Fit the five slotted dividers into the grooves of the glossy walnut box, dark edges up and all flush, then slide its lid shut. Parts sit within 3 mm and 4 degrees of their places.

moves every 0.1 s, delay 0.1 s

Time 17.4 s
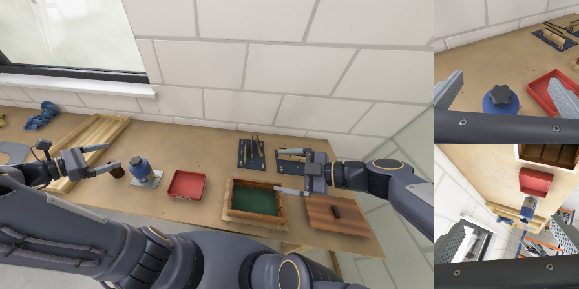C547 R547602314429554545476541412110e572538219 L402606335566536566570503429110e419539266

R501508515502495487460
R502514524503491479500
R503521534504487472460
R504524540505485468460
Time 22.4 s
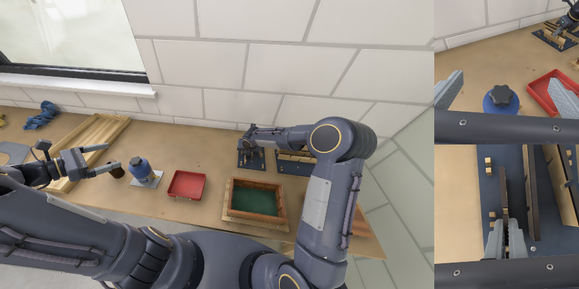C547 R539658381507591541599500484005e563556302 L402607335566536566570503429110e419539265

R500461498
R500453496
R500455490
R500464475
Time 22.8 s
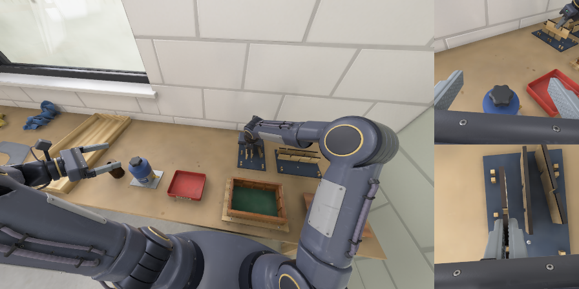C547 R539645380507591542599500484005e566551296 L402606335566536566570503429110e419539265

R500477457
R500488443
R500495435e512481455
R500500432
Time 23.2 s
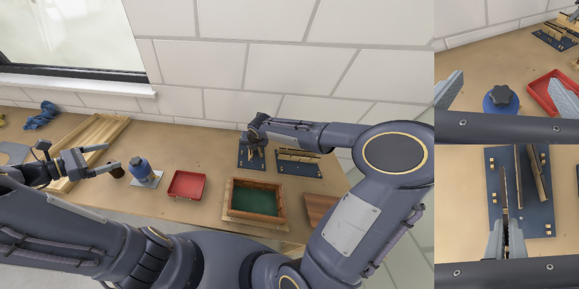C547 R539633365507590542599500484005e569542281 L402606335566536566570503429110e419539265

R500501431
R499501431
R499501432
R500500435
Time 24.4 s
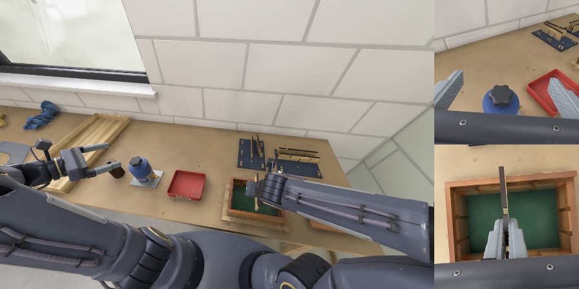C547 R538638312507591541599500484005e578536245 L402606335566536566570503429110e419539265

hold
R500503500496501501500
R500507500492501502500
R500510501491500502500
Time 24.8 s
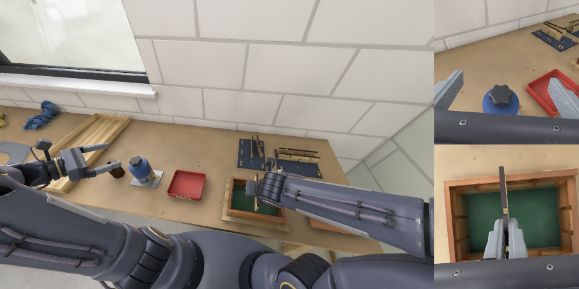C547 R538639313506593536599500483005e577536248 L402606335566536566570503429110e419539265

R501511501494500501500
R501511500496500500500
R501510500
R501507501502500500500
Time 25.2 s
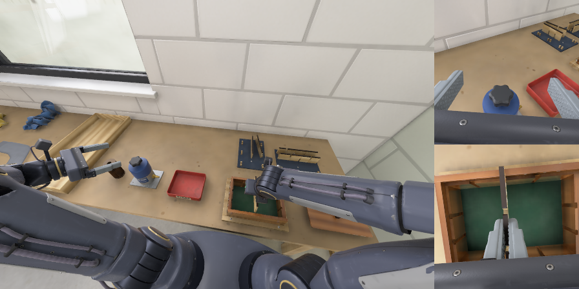C547 R538643313505595530599500483005e576536252 L402606335566536566570503429110e419539265

R501506500504500500500
R501505499506500499500
R500506499507500499500
R500508498507500499500
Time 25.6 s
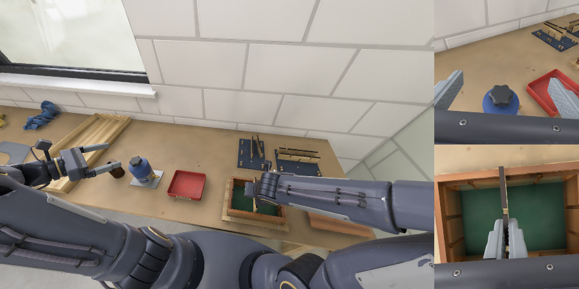C547 R538646313506593536599500484005e575536255 L402606335566536566570503429110e419539265

R500511497505500499500
R500516497
R500519498
R500520499
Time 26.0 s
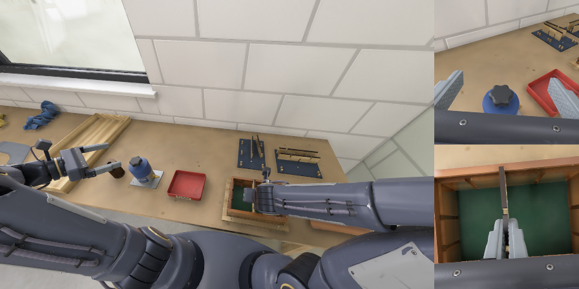C547 R538651313507591541599500483005e572536259 L402606335566536566570503429110e419539265

R500518499
R501513499
R501508499
hold
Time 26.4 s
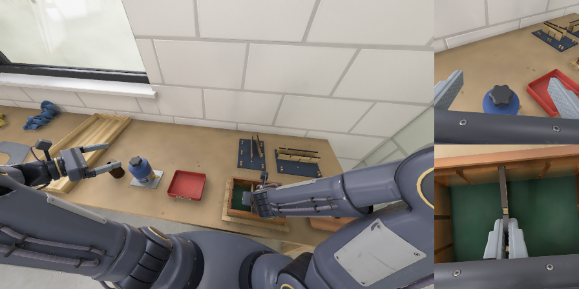C547 R538658313507591541599500484005e567537268 L402606335566536566570503429110e419539265

R500501498
hold
hold
R501501499500500500515
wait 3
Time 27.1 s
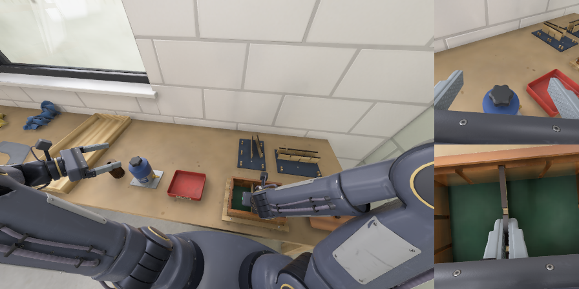C547 R538658313507591541599500484005e567537269 L402606335566536566570503429110e419539265

hold
hold
R500499499
R500495499
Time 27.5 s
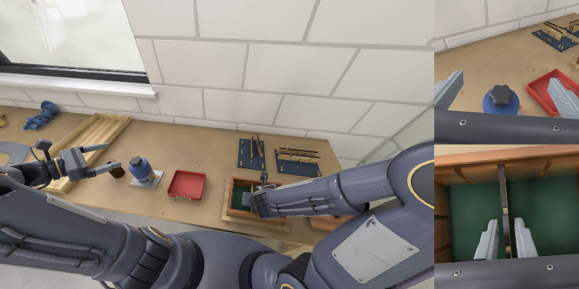C547 R538659313507591541599500484020e566537270 L402606335566536566570503429110e419539265

R501488499
R501475500
R501465500
R504464501500502501500
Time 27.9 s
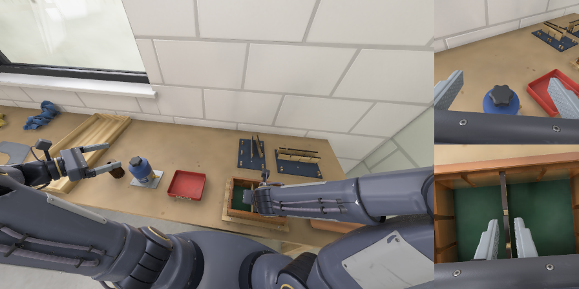C547 R538650313507591541599500483020e572535258 L402606335566536566570503429110e419539265

R510469506499506502500
R522482517497513505500
R533492528495520508500
R543499537497525510500
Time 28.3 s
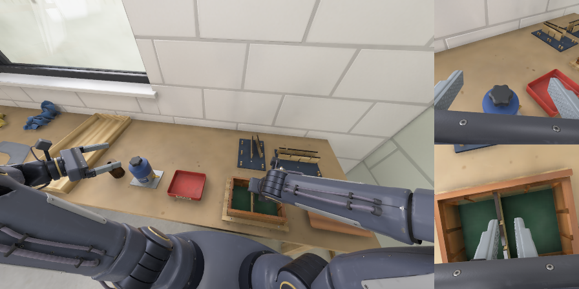C547 R544641318507592538596504471020e577536250 L402606335566536566570503429110e419539266

R547500541500528511500
R547500542504529511500
R548499542506529511500
R548499542506529509500
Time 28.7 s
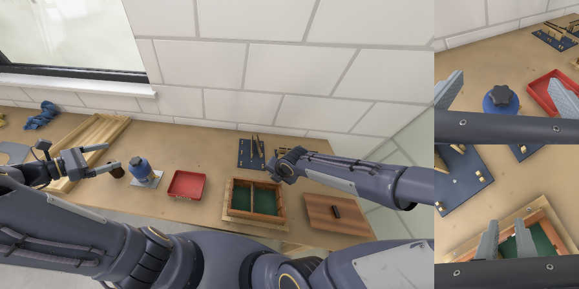C547 R562641334507593536576518437020e578537255 L402606335566536566570503429110e419539265

R549499542504529507500
R550500542500531504500
R550501539496531500500
R551501538491533495500
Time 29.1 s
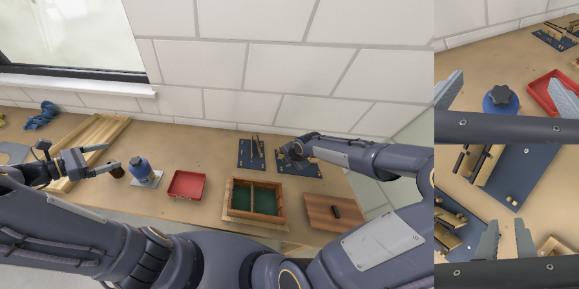C547 R582641351514593534541526413020e578539267 L402606335565536566570503429110e419539265

R551503536486533491500
R548508534485532488500
R544513530486530487500
R531513521491521490500
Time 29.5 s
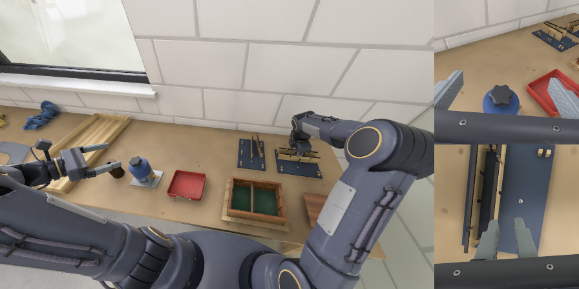C547 R603644366534594505500505400020e574550291 L402606335565536566570503429110e419538265

R517509511496512494500
R507504503
R501501500500501498500
hold
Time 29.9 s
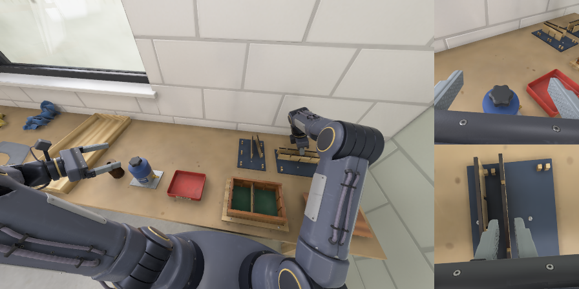C547 R609647370541591493484500401020e571561304 L402606335565536566570503429110e419538265

hold
hold
hold
R501504500
R500509500
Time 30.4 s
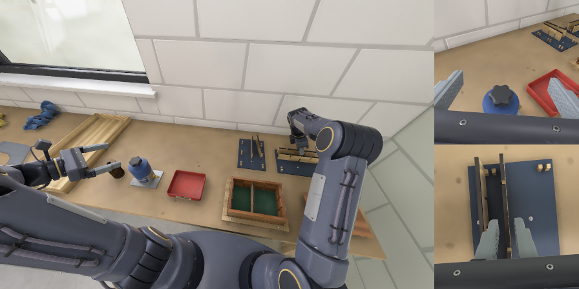C547 R609647370542591493484500401020e571561305 L402606335566536566570503429110e419538265

R500515500
R500518499501500500500
R501518499
R501517499
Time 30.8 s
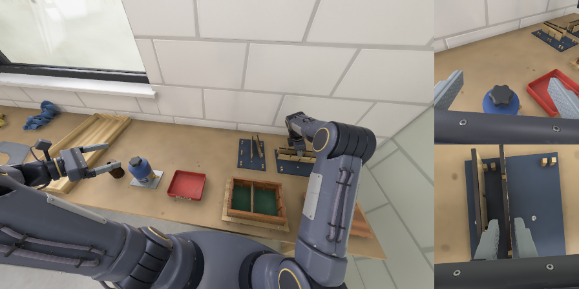C547 R609654371542591494484500401020e571563306 L402606335566536566570503429110e419538265

R500514499
R500509499
R500504499
hold
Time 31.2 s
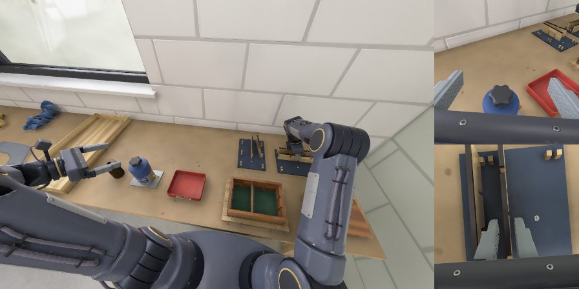C547 R609659371542591494484501401020e571565308 L402606335566536566570503429110e419538265

hold
R500499499500500500480
hold
hold
hold
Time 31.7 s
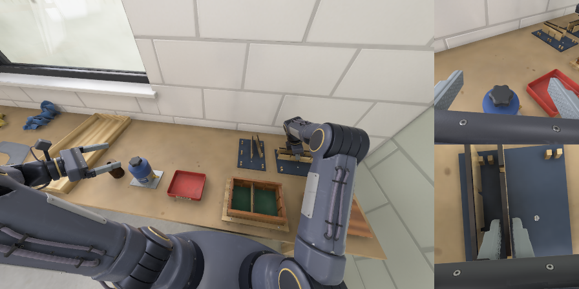C547 R609659371542591494484500401007e571565308 L402606335566536566570503429110e419538265

hold
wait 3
R501494499
R501486499
R500472499
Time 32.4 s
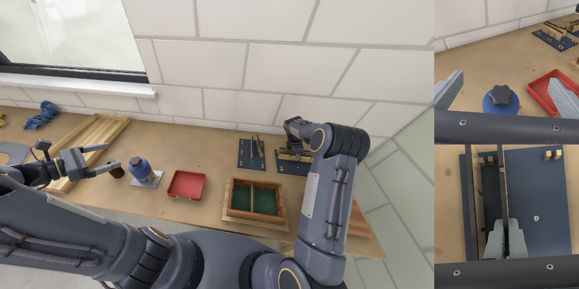C547 R609658371542591494484500401005e571565308 L402606335566536566570503429110e419538265

R500461499
R499454498500498500500
R497456495499495500500e503482482
R490465489500484500500
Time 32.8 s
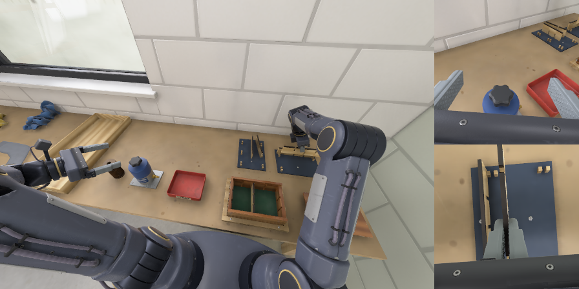C547 R609642370542591495486501401005e570559303 L402606335566536566570503429110e419539265

R482476481500473500500
R475489475500464500500
R470495473500458500500
R469499471499456500500
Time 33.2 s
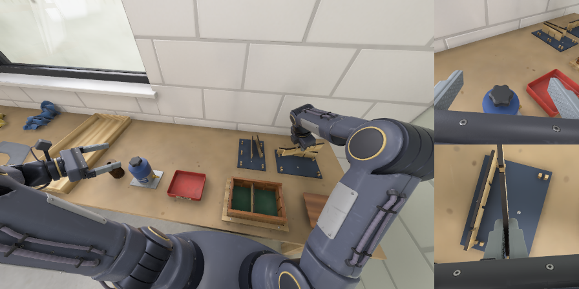C547 R600634363541590512527500404005e572548288 L402607335566536566570503429110e419539265

R468500471499457501500
R467500470500456501500
R467500469500456500500
R466499468500456500500
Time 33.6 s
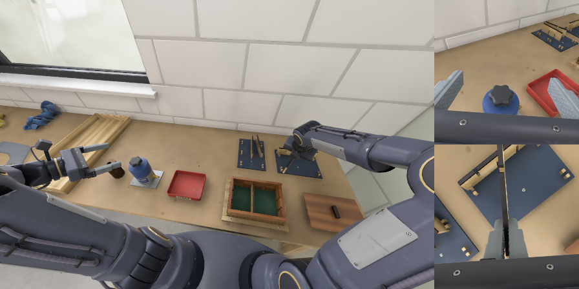C547 R587634351526590534578500438005e577539268 L402607335566536566570503429110e418539265

R466499468499456500500
R467499468499457501500
R467500468500457501500
R467500468500458501500
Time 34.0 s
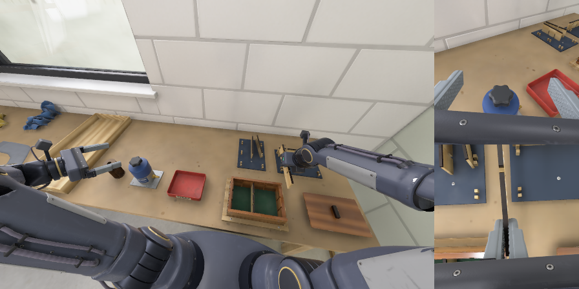C547 R573634339502591542600500496005e580537251 L402607335566536566570503429110e418539265

R468500468500459500500
R467500467500458500500
R466499465499456501500
R466499463499455501500
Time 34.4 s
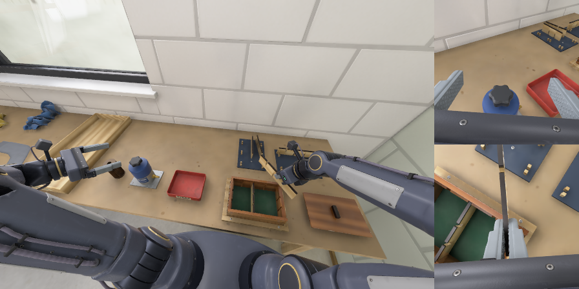C547 R559634325478590537585499552005e580537241 L402607335566536566570503429110e418539265

R467499464500456501500
R469500464500457501500
R471500466499459500500
R479503475499470500500
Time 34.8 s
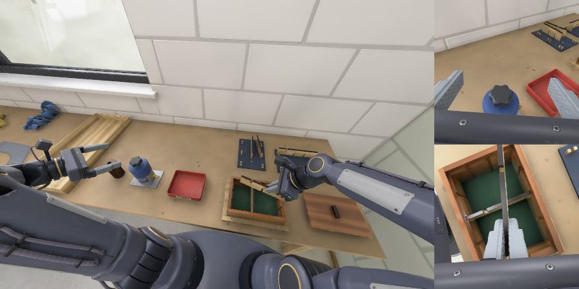C547 R546634311461590517539499592005e579537237 L402606335566536566570503429110e419539266

R488508485499482501500
R495510492500492501500
R499509497
R500505499500500500500
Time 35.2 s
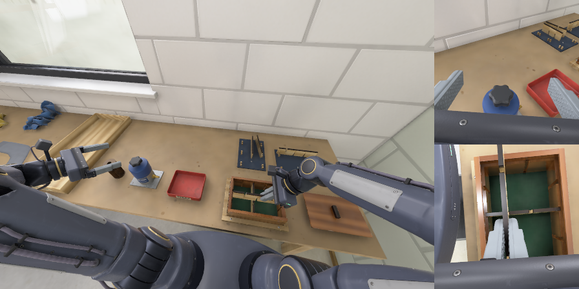C547 R541637305458590507516500599005e580537240 L402607335566536566570503429110e419539265

hold
hold
hold
R500503500500500497500
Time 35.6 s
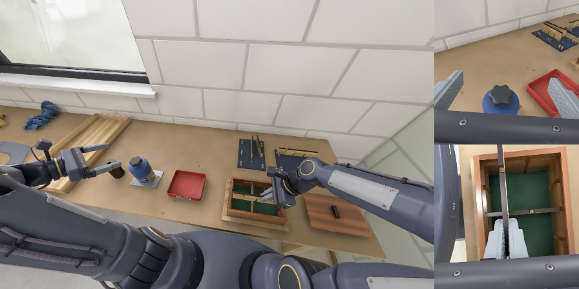C547 R541638305458590507516500599005e580537241 L402607335566536566570503429110e419539265

R499506501499500494500
R499509501499500494500
R499510500500500496500
R500511499500500498500
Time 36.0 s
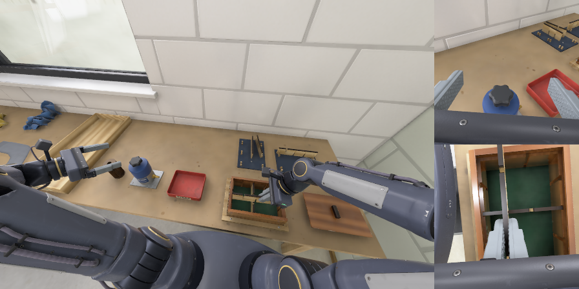C547 R541641306464593506516500599005e580537244 L402607335566536566570503429110e419539265

R500510499
R500508500500500501500
R499506500501500502500
R500505500501500504500
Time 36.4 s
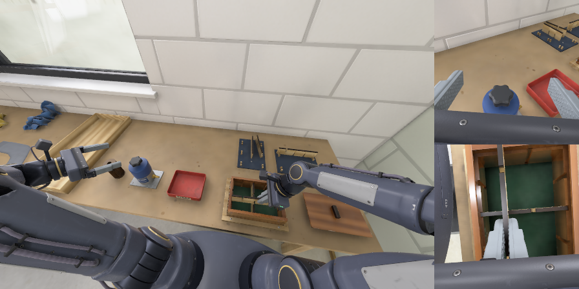C547 R540645306464593506516500599005e581537249 L402607335566536566570503429110e419539265

R501505499501501505500
R501508499501501504500
R502512499501500503500
R502516499
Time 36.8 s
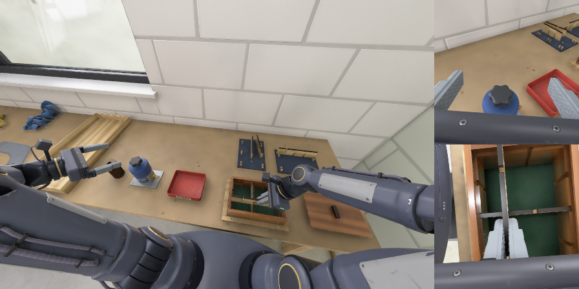C547 R540649306459591507516499599005e582538252 L402606335566536566570503429110e419539266

R501519499
R500519500
R501517500
R501513499
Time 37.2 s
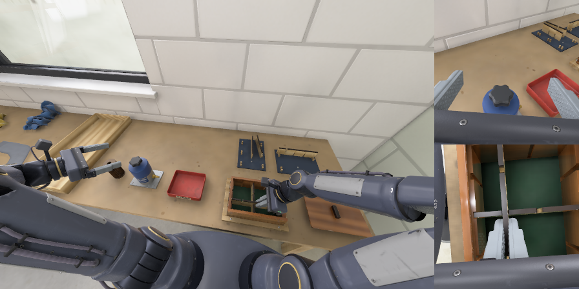C547 R541656306458591507516500599005e583539258 L402607335566536566570503429110e419539265

R501509499
hold
hold
R500501500500500500515
hold
